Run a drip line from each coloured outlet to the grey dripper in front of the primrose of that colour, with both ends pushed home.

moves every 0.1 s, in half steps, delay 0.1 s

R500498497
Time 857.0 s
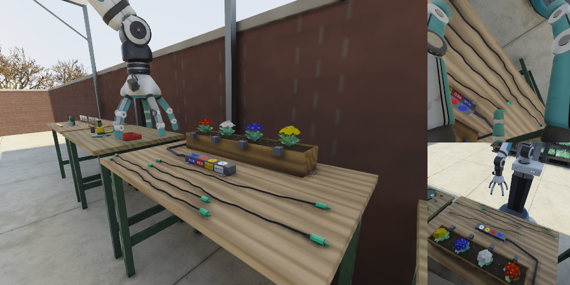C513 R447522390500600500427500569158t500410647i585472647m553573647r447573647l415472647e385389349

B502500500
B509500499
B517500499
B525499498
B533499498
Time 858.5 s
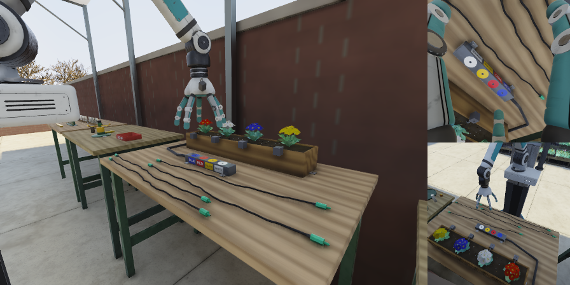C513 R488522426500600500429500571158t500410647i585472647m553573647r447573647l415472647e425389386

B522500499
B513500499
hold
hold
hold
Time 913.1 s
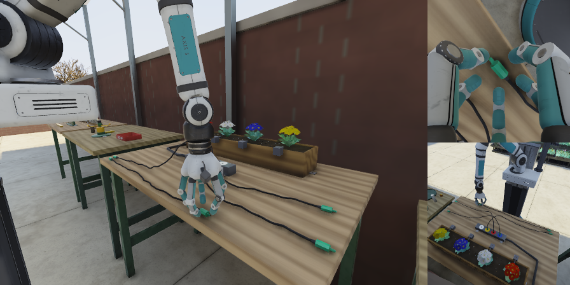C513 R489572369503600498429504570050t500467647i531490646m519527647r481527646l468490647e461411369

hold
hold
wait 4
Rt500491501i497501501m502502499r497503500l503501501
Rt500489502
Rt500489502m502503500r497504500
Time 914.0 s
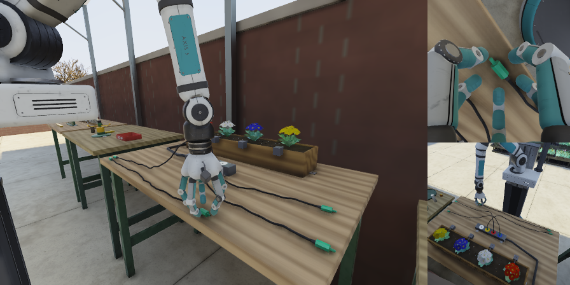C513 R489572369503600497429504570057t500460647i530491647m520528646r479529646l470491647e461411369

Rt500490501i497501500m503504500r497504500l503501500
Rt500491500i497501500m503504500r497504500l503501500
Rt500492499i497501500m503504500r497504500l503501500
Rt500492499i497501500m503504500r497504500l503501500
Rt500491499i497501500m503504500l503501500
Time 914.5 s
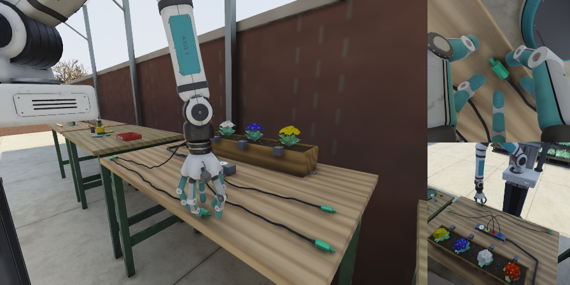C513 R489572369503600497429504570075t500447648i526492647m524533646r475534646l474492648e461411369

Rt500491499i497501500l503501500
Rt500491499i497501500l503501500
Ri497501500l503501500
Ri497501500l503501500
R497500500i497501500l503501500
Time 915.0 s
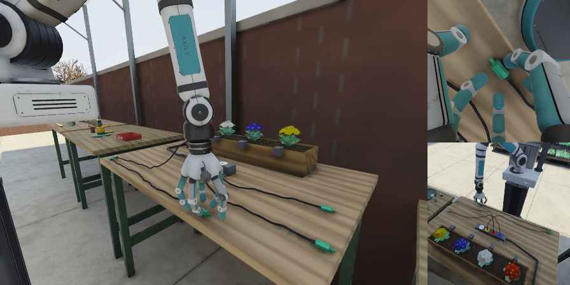C513 R489572369503600497429504570087t500435647i522493648m526536646r474536646l478493648e461411369

R492510507i497501500l503501500
R488522513i497501500l503501500
R489520512i497501500l503501500
R494512505i497501500l503501500
R494506501i497501500l503501500
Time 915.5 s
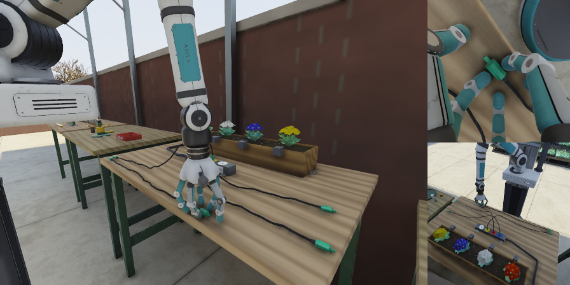C513 R487576371503600497429504570087t500435647i518495648m526536646r474536646l482494648e463414371

Ri497501500m500501501l503501500
Ri497500500m501501501l503500500
Ri497500500l503500500
Ri497500500l503500500
Ri497501500m502502501l503500500
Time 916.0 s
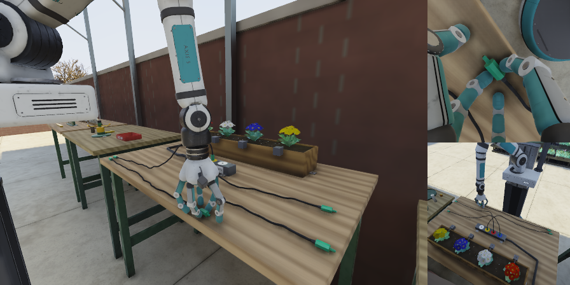C513 R487576371503600497429504570086t500435647i515495648m526535646r473536646l485495648e463414371

R498504499m502503501l503500500
Ri497501500m502503501
Rt500503500i496501498m499499500r501499500l504501498
R496504499497500498500t500506500m497496500r503497500
R497504500495500496500i497501498
R499504502495500496500t500505500r503497500
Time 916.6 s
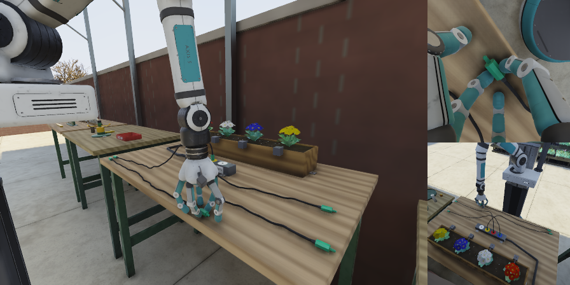C513 R487576371504600496429506570081t500440647i514496648m525534646r475534646l486495648e463414372

R501504498496500495500t500505500m497496500r503497500
R504504498495500494500t500505500r503498501
R507502498493500492500t500505500r504498501
R507502498490500493500t500505500m498498501
R508500499490500490500t500505500r503499501
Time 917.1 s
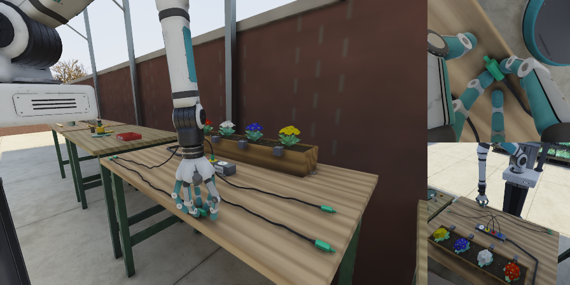C513 R485576372508599492429511570071t500447647i514496648m523532646r476530646l486496648e463413374

R508498499487500488500t500505500m499498501r503499501
R507496500483500483500t500505500m498497501r503498501
R504494501479500477500t500505500m498497501r502497501
R500494503475500474500t500505500m498497501r502497501
R498496503473500473500t500505500m498496500r503496500
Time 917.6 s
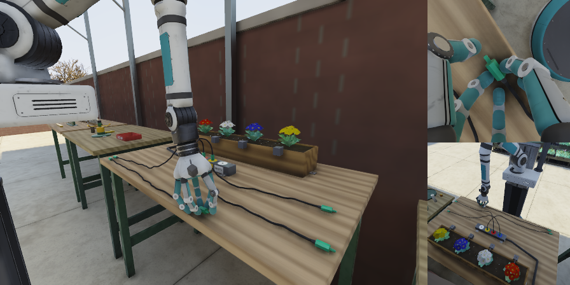C513 R486574371523595477433533566059t500454647i514496648m520528646r480527647l486496648e461414383

R498498503473500473500t500505500m498496500r503496500
R499500502473500473500t500505500m497497500r503496500
R497502500475500474500t500505500m497497501r503496501
R497502500476500472500t500505500m497497501r502497501
R497500500474500471500t500505500m498498501r503497501
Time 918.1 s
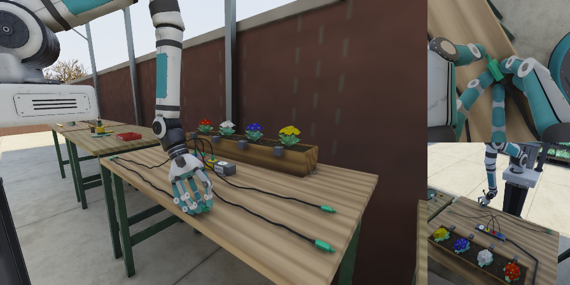C513 R486574372544578456444562555043t500462647i514496648m516520646r485520647l486496648e461423401

R498498499473500473500t500505500m497497501r503496500
R498496499475500474500t500505500m497497501r503496500
R498496499478500476500t500505500m497496500r504495500
R497496498480500480500t500505500m496495500r503496500
R498496499485500487500t500506500m496495500r504495500
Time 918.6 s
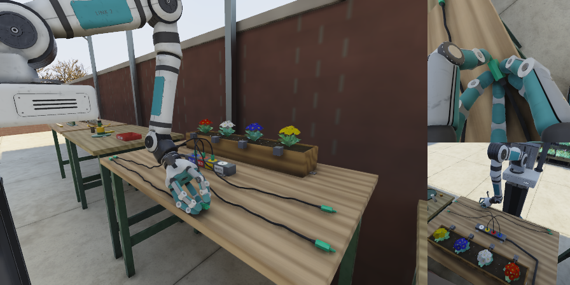C513 R487572372560555441461584538029t500470647i514496648m512516647r489514647l486496648e460437416

Rt500506500m496495500r504495500
Rt500506500m496495500r501499500
Rt500506500m499498499r500500499
Rt500506500
Rt500502499i495501498m497496498r503496498l505502498
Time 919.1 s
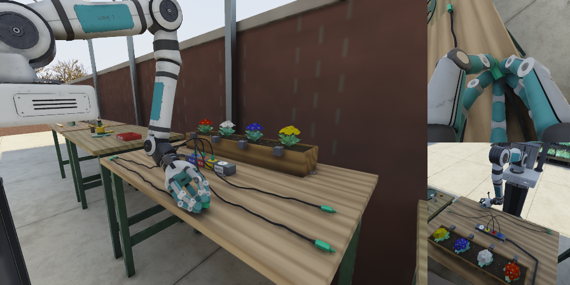C513 R487572372561552440463586536020t500478647i514496648m509513648r490513647l486496648e459439417

Rt500505497i487504493m492489494r508489494l513504493
R500500497t500510494i480506488m487483489r513483489l520506488
Rt500512493i477508484m486481485r514482486l523508484
Ri477509484m486483486r513484487
Rt500509495r513485488l523510484
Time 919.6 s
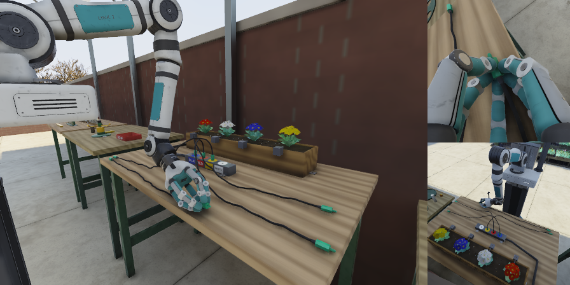C513 R487572372561552440463586536013t500482644i513495648m508509647r492509646l487495648e459439417

Rm487484487l522509485
Rt500510495i475510481m485482484r515483485l526511481
R501498498t500511494i474511480m484481483r515482484l527511479
R500490503502498501500
R503474512508498506500
R508460523513498512500l526511480
R511456533517498517500
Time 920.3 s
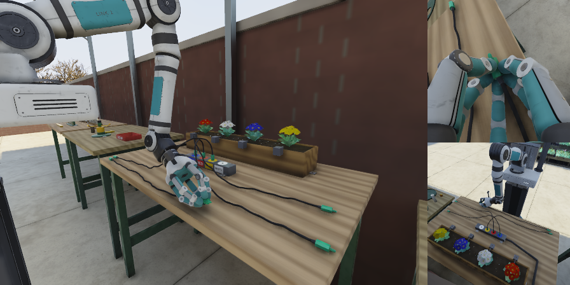C513 R488567375559558444458582540012t500482644i513495647m508510647r492509646l487495647e457430415

R514460538519498521500t500510495
R519468541521496523500
R521474543522496524500
R521478543524496525500
R522480544523496527500i473512480r516482485l527512480
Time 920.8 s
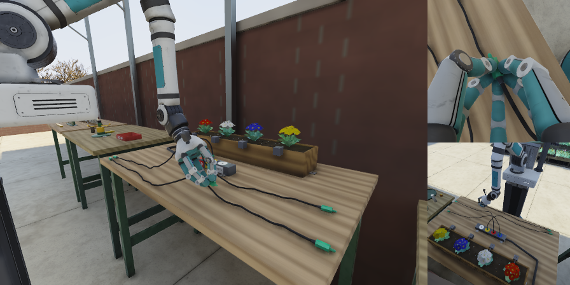C513 R492560387546579459441561553012t500482644i513495647m508510647r492509646l487495647e449410404

R522482544523496527500
R524484545524496525500
R520486540521496523500m484482484r516482484l527512479
R518488536517496520500
R516488532516496519500
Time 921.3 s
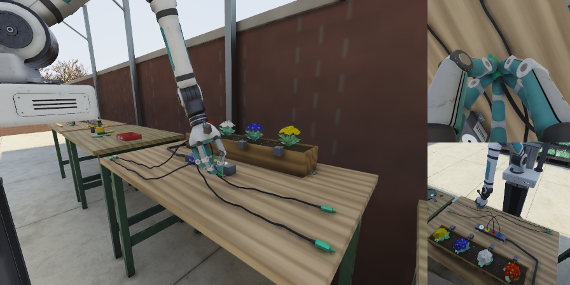C513 R498556400527594477428535560012t500482644i513496647m507510647r492510647l487496648e447403396

R516490529514498518500
R514492528514498518500
R514492528516496519500t500509496
R516492532517496520500
R517490537518496523500
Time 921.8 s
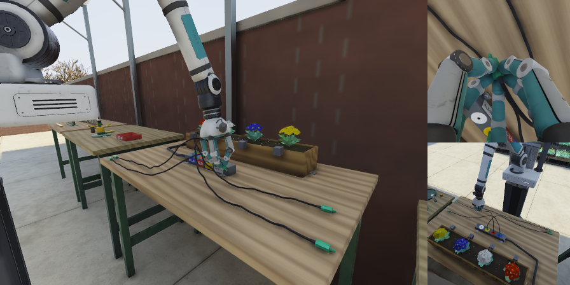C513 R502554409510599492422513561012t500482645i513496647m507510647r492510647l487496648e449404393

R521490543518496526500i473512479l528512478
R523490547521496528500
R523490549523496529500
R522492551523496529500
R520494550523496529500
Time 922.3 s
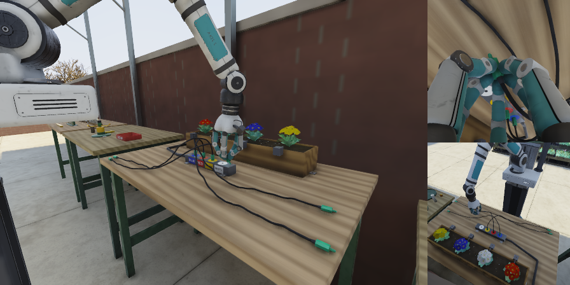C513 R508552423484598511421481558012t500483645i513496647m507510647r492510647l487496648e457412393

R520496550521496528500
R515498551521496528500
R509502552521496528500t500508496i473513478r516483484l528512477
R499510552518496526500
R485520554518498523500
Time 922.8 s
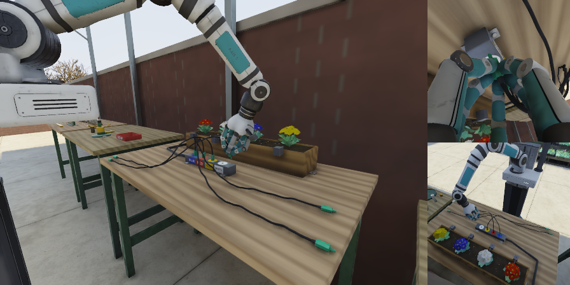C513 R511552438458587527428450548013t500483645i513496647m508510647r492510646l487496647e467429395

R476524549514498518500
R476520539509498514500
R482512524506500509500
hold
Rt500507496m483482484l527512478
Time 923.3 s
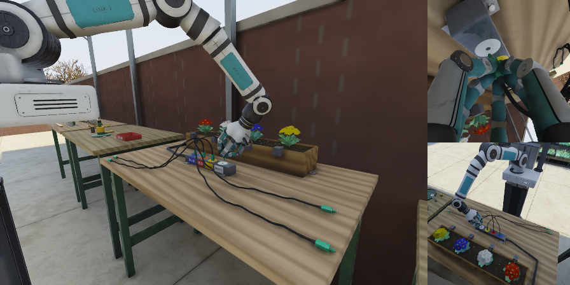C513 R506557448448579533434438543013t500483645i513496647m508510647r492510646l487496647e469438399

R498498499
hold
hold
hold
Rt500506497r516483485
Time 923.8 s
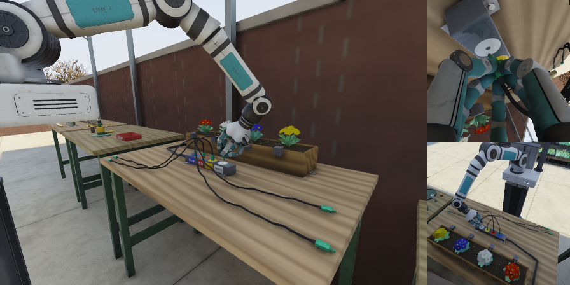C513 R506557448448579533434438543013t500482644i513496647m507510647r492510646l487496647e469438399

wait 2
R496506499505498506500
R494514501507498510500
R497514500504500508500i473513477l528513477
R497510500
R495508504
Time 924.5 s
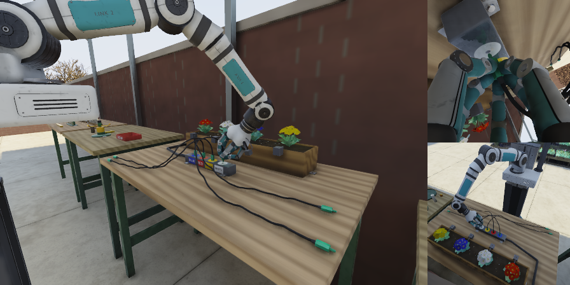C513 R506559448444575535437434541013t500482644i513496647m507510647r492510646l487496647e471443398

R492508507
R494510505t500505498i473513478
R497514500
R498520499
R497526498
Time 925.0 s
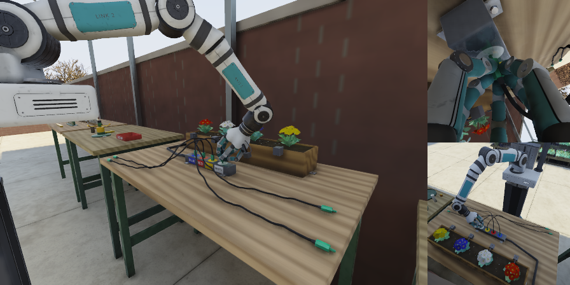C513 R505562449444575536437434541013t500483644i513497647m507511647r492511647l487497647e471446399

R497532498
R496534499t500511494i475506483m485478483r515479483l525507483
R496532499m485477482l525505483
Rt500507496m484475481l525502484
R492514501
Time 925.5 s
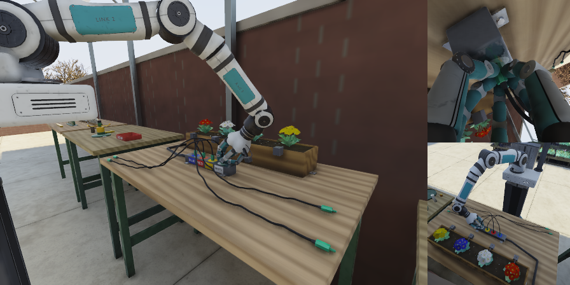C513 R506565449444575536437433540014t500488642i513502646m508515649r492514648l488502645e472449399

R492502501
R493492500
R494486501
R494488501i475505483m484478482r516479483l525505483
Rt500510494i475507483m485480483r516482484l525508483
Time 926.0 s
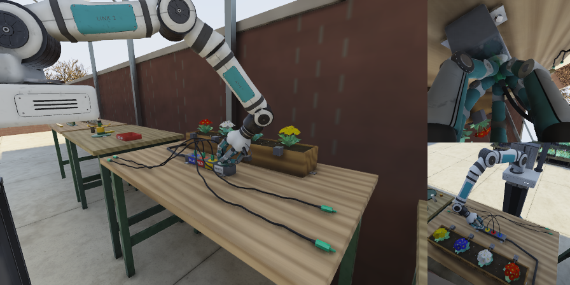C513 R505564449444575535437434541012t500485643i513498646m508511648r491510647l487497646e472446399

hold
hold
R496502499
R496514499
R494522501
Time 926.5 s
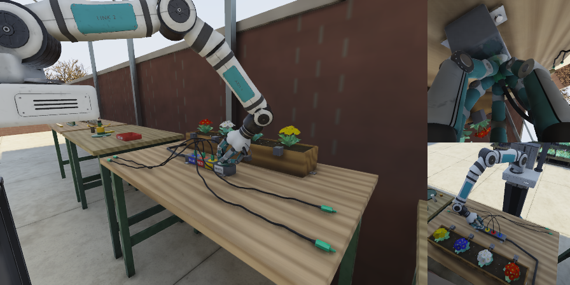C513 R505565449444575536437434541013t500486642i513500646m508512648r492512647l487499646e472447399

R494528501
R493528502t500506497i475503484m484476481r516477482l525503484
hold
R492516501
R492506501
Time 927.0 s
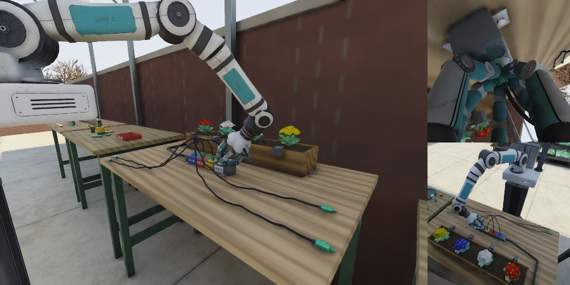C513 R506565449444575536437434540014t500489641i513502645m508514649r492514648l488502645e472449399

R492498501
R492492501
R493492500t500507496i475504484m484477482r515478483
Rt500509495m484479483r515480484l524506484
hold
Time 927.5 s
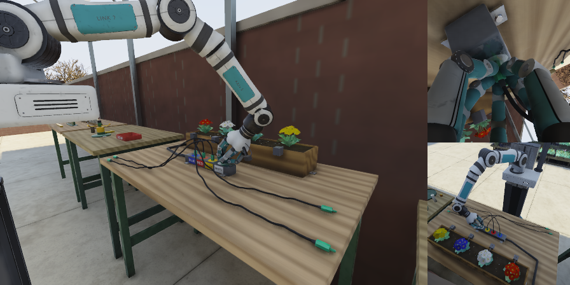C513 R505564449445575535437434541012t500486643i513499646m508511648r491511648l488498646e472446399

hold
Rt500505498i487504493m492490493r508490493l513504493
R494498501t500499500i499500500m500499500r500499500l501500500
R494500501i501500500m500501500r500501500l499500500
Rt500499500
R498500499t500499500i500500499m500500499r500500499l500500499
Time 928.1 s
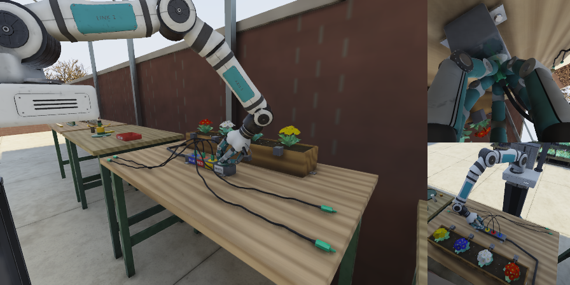C513 R505564449444575535437434541016t500485643i515498647m510513649r490513649l486498647e472447399

R500496497t500498500i500499499m500500499r500500499l500499499
R504486495498500496500t500494501i504498500m502503499r497503499l496498500
R510474490494500491500t500486503i512494500m506509498r494509498l488494500
R518460486489500484500t500483503i514493500m510514497r491514498l485493500
R517452483485502479500t500485502i513494500m508512498l486494500
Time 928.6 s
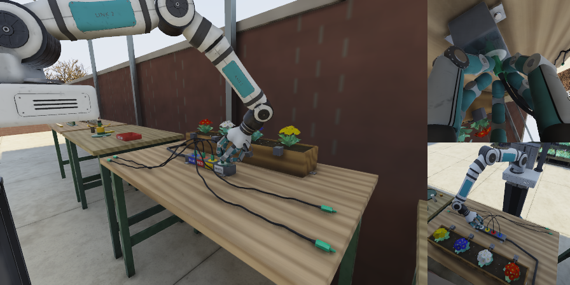C513 R508560447449580532433440544036t500472645i523494646m515520647r485519646l477494646e470440399

R503454480487508478500t500492501i508496500m505507500
R481462476485516479500r498503501l496498500
R465468474486520482500t500500501
R456474472486524485500t500502500
R449480472486526485500t500503500
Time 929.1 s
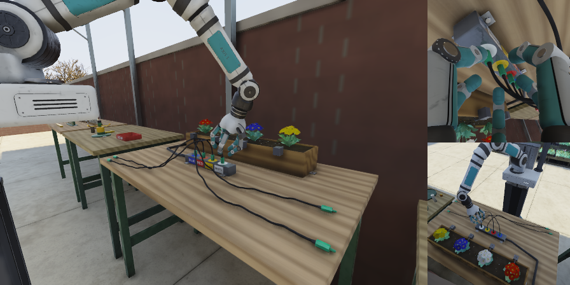C513 R503550440470592527432460561052t500465647i531490646m520527647r480527647l469490646e459417396

R446482473485528487500
R443482473485528489500
R440482473487528491500r501500499
R439484472485530489500
R437486471484532491500
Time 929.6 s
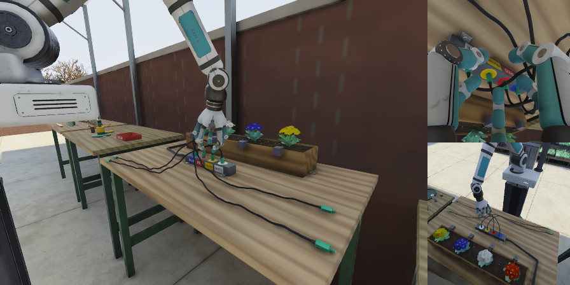C513 R488546433488597520449477583051t500467646i531490646m520527647r480527646l469490646e445400394

R436488473485530494500
R435488474485530494500
R435488474485532494500
R434490479485534497500
R435492484486534499500
